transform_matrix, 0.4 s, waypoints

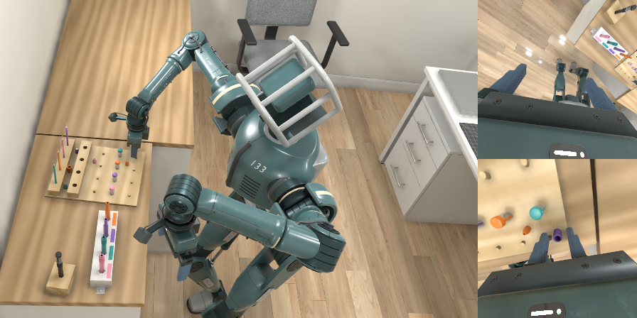R 295 -420 34, 0 0 -100, -42 -91 0, 34. L 440 253 451, 0 0 -100, 0 -100 0, 110. Base. Camera 734 791 1428, -41 -55 -72, -89 42 19
right matrix: 0.906 -0.423 0.002 0.295 -0.423 -0.906 -0.001 -0.420 0.002 0.000 -1.000 0.034; gripper: 0.034
left matrix: 1.000 0.000 0.001 0.440 0.000 -1.000 0.000 0.253 0.001 0.000 -1.000 0.451; gripper: 0.110
base: 0.000 0.000 0.000

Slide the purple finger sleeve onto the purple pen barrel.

right matrix: 0.906 -0.423 0.001 0.295 -0.423 -0.906 -0.001 -0.420 0.002 0.001 -1.000 0.034; gripper: 0.000
